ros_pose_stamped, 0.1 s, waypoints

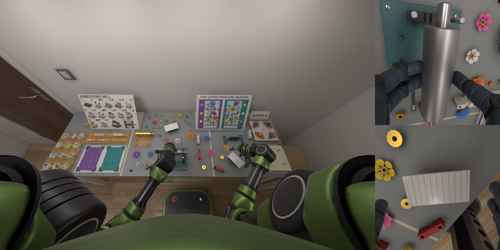R 376 -348 106, 0 0 -100, -79 -62 0, 126, tips 0 -74 145, 12 72 147, -12 73 147. L 395 100 146, 26 -1 -97, 97 0 26, 33, tips 0 25 145, 12 -25 146, -12 -25 146. Base. Head 0 57. Camera 102 0 938, 54 0 -84, 0 -100 0
right_pose: {position: {x: 0.3758, y: -0.3484, z: 0.1061}, orientation: {x: 0.899, y: -0.438, z: 0.001, w: 0.002}}
right_gripper: {position: 0.1261}
right_thumb: {thumb_x: 0.0000, thumb_y: -0.0739, thumb_z: 0.1452}
right_index: {index_x: 0.0115, index_y: 0.0723, index_z: 0.1471}
right_middle: {middle_x: -0.0115, middle_y: 0.0727, middle_z: 0.1467}
left_pose: {position: {x: 0.3952, y: 0.1003, z: 0.1459}, orientation: {x: 0.702, y: 0.700, z: 0.091, w: 0.095}}
left_gripper: {position: 0.0325}
left_thumb: {thumb_x: 0.0000, thumb_y: 0.0248, thumb_z: 0.1447}
left_index: {index_x: 0.0115, index_y: -0.0248, index_z: 0.1459}
left_middle: {middle_x: -0.0115, middle_y: -0.0248, middle_z: 0.1459}
base: {forward: 0.0000, left: 0.0000, turn_left: 0.000}
head: {pan: 0.000, tilt: 1.000}

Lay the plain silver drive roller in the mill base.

right_pose: {position: {x: 0.3757, y: -0.3485, z: 0.1062}, orientation: {x: 0.899, y: -0.437, z: 0.000, w: 0.002}}
right_thumb: {thumb_x: 0.0000, thumb_y: -0.0736, thumb_z: 0.1457}
right_index: {index_x: 0.0115, index_y: 0.0723, index_z: 0.1472}
right_middle: {middle_x: -0.0115, middle_y: 0.0720, middle_z: 0.1466}
left_pose: {position: {x: 0.3938, y: 0.1000, z: 0.1082}, orientation: {x: 0.705, y: 0.696, z: 0.092, w: 0.095}}
left_gripper: {position: 0.0179}
left_thumb: {thumb_x: 0.0000, thumb_y: 0.0021, thumb_z: 0.1363}
left_index: {index_x: 0.0115, index_y: -0.0033, index_z: 0.1381}
left_middle: {middle_x: -0.0115, middle_y: -0.0045, middle_z: 0.1391}
base: {forward: 0.0000, left: -0.0010, turn_left: 0.000}
head: {pan: -0.006, tilt: 1.000}
